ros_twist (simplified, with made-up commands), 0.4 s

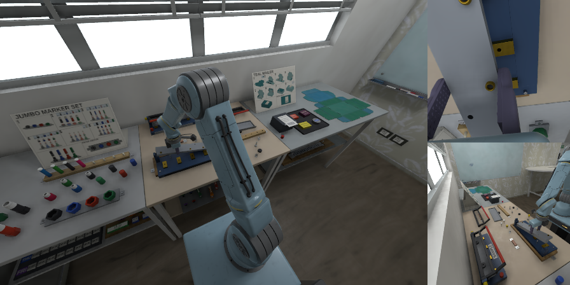R 535 133 100, 1 0 -100, -100 -1 -1, 54. Head -23 46. Camera 15 153 668, 64 -28 -72, -40 -92 0

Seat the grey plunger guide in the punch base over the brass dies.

twist: {linear: {x: 0.001, y: -0.001, z: -0.009}, angular: {x: 0.00, y: 0.00, z: 0.00}}
gripper: {position: 0.046}
head: {pan: 0.00, tilt: 0.00}
